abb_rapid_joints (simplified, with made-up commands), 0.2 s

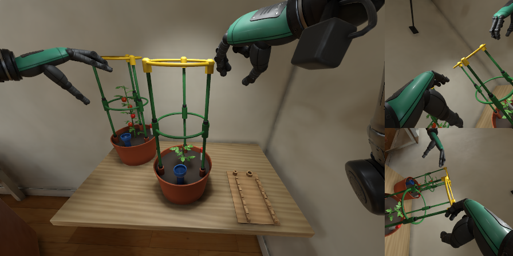R joints 85 33 -24 126 52 -101 0, 483 -124 532, 66 -14 -74, 57 73 37, 36, tips 15 21 124, 24 72 125, 6 72 125, -10 41 65, -22 40 58. L joints 62 50 -9 98 98 -62 -22, 586 231 493, 48 -53 -70, -48 52 -71, 95, tips 15 9 124, 21 -101 126, 4 -102 125, -13 -103 122, -28 -101 104. Torso joints 201. Base. Head -4 19. Camera 174 -7 574, 87 -7 -49, -7 -100 1
T_ROB_R: MoveAbsJ [85.2,32.9,-23.8,125.6,51.9,-101.1,-0.1], v10, fine, tool0;
T_ROB_R: g_MoveTo 35.7;
T_ROB_R: Set_thumb [14.7,21.3,124.3];
T_ROB_R: Set_index [23.7,72.0,125.1];
T_ROB_R: Set_middle [5.8,72.0,125.2];
T_ROB_R: Set_ring [-9.7,40.7,64.9];
T_ROB_R: Set_little [-21.9,40.0,58.4];
T_ROB_L: MoveAbsJ [61.9,50.4,-9.3,97.5,97.9,-61.5,-22.1], v10, fine, tool0;
T_ROB_L: g_MoveTo 95.3;
T_ROB_L: Set_thumb [14.9,8.9,124.0];
T_ROB_L: Set_index [21.2,-100.5,125.9];
T_ROB_L: Set_middle [4.0,-102.2,125.5];
T_ROB_L: Set_ring [-12.5,-102.9,122.0];
T_ROB_L: Set_little [-27.8,-101.4,103.9];
Set_torso [200.8];
Set_base [0.0,0.0,0.0];
Set_head [-4.1,18.9];

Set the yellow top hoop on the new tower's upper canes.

T_ROB_R: MoveAbsJ [81.9,34.2,-22.1,129.3,52.4,-101.0,1.7], v100, fine, tool0;
T_ROB_R: g_MoveTo 35.5;
T_ROB_R: Set_thumb [14.8,21.4,124.3];
T_ROB_R: Set_index [23.6,71.7,125.1];
T_ROB_R: Set_middle [5.8,71.9,125.2];
T_ROB_R: Set_ring [-9.7,39.7,65.9];
T_ROB_R: Set_little [-20.9,39.0,59.4];
T_ROB_L: g_MoveTo 95.0;
T_ROB_L: Set_thumb [14.9,8.9,124.3];
T_ROB_L: Set_index [21.2,-102.6,125.8];
T_ROB_L: Set_middle [4.0,-102.3,125.4];
T_ROB_L: Set_ring [-12.5,-103.0,122.0];
T_ROB_L: Set_little [-27.8,-101.6,104.1];
Set_base [-0.1,0.1,0.0];
Set_head [-4.1,19.0];
